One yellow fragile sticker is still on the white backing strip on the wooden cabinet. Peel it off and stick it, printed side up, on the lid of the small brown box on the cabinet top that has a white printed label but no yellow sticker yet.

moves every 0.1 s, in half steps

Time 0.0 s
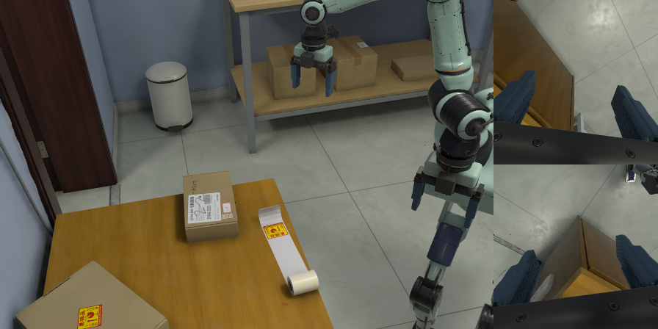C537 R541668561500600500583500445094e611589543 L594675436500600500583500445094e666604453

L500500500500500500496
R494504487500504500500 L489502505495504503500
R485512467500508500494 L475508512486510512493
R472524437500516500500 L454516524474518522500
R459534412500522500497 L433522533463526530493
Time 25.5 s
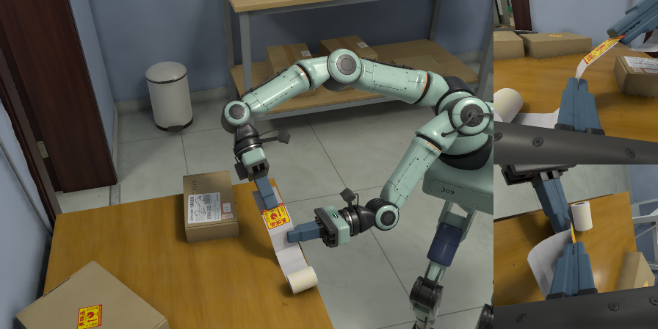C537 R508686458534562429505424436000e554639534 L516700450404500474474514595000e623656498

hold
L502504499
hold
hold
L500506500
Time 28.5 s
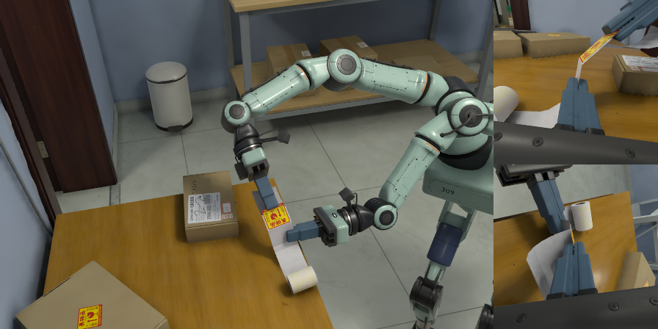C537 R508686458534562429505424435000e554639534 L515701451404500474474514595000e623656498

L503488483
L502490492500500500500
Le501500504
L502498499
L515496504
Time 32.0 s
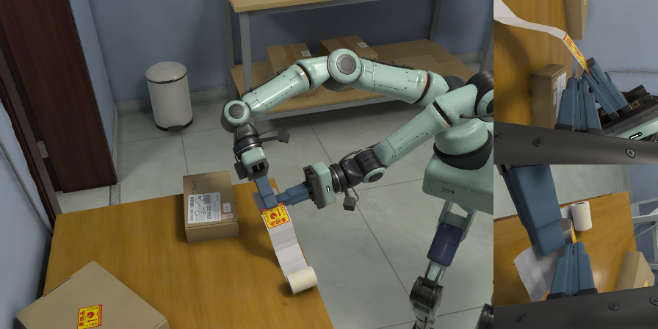C537 R508685458534562429504424436000e554639534 L511688466406518471478403508000e628635485

L500502500492502498500
L501506497482504495500
L502510496469506490500
L504512492460508488500
L506514491455508487500
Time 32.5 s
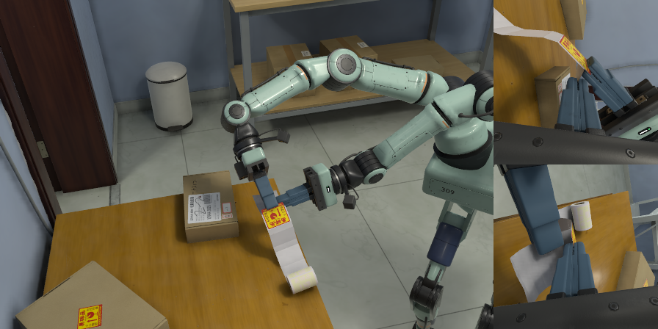C537 R508686458534562429504424436000e554639534 L511689465406518472475406522000e628635487

L505514489454508485500
L505512489454508485500
L505510487453510484500e498506526
L505510487451510485500e498508526
L505506487452510487500
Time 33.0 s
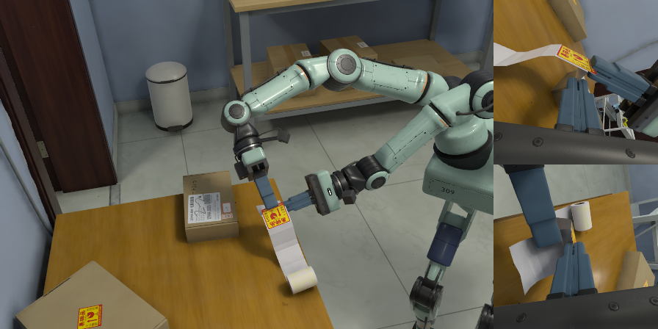C537 R508686458534562429504424436000e554639534 L512691463406518472469421552000e628637491

L504506485454508485500
L504504485458508488500
L504502488470504491500
hold
hold
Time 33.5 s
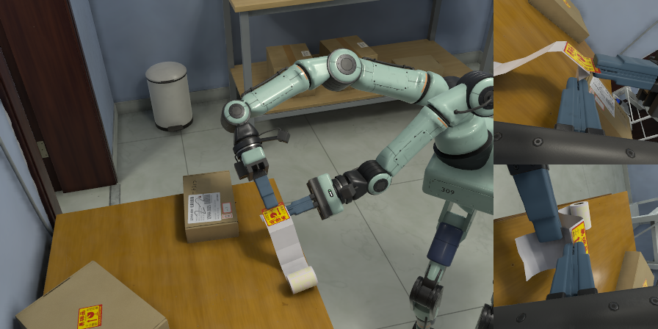C537 R508685458534561429504423436000e554639534 L513693461406518471466439572000e627638494

hold
hold
L498496501500500500500
hold
hold
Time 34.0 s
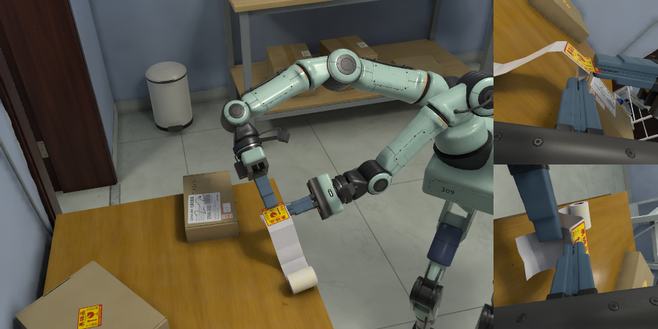C537 R508685458534561429504423436000e554639534 L513692461406518471466439572000e627638494

L500498500
hold
hold
hold
hold
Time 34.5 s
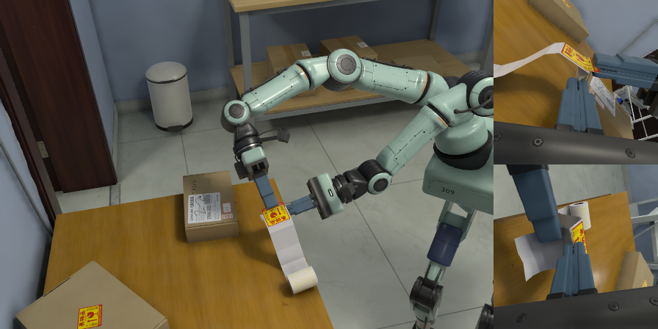C537 R508685458534561428504423436000e554639534 L513692461406518471466439572000e627638494

L499500498
hold
L496502498
hold
L496502498
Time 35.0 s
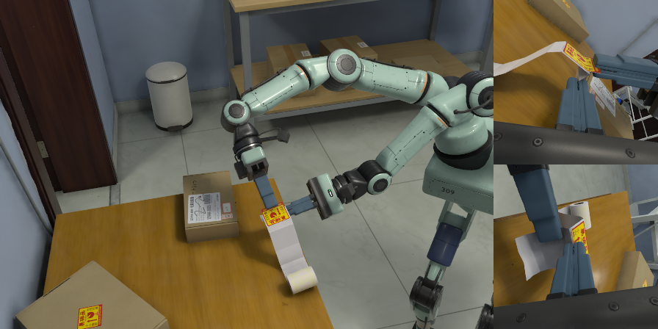C537 R508685458533561428504423436000e554639534 L513693461406518471466439572000e627638494

L496502498
hold
hold
hold
hold
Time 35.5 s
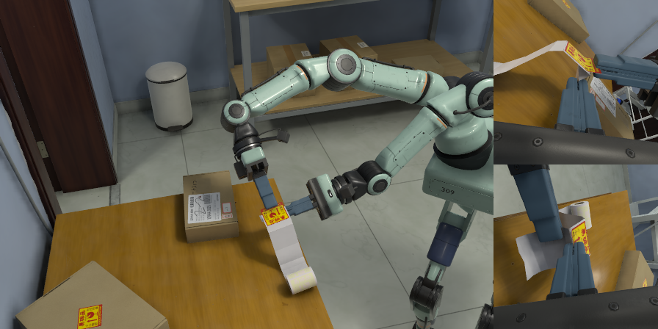C537 R508685458533561428504423436000e554639534 L513693461406518471466439572000e627639494

L494500499
hold
L492498498
hold
L492496498
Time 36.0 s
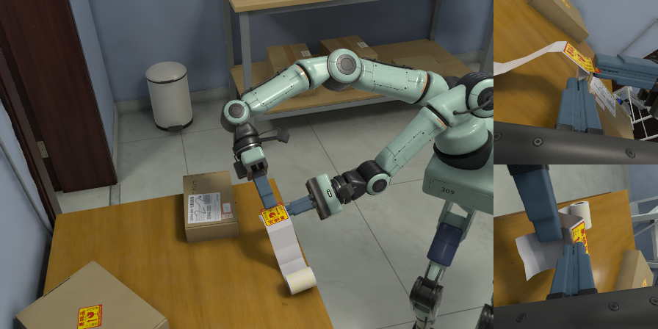C537 R508685458533562428504423436000e554639534 L513693461406518471466439572000e627639494

L491496497
hold
L492496496
hold
hold
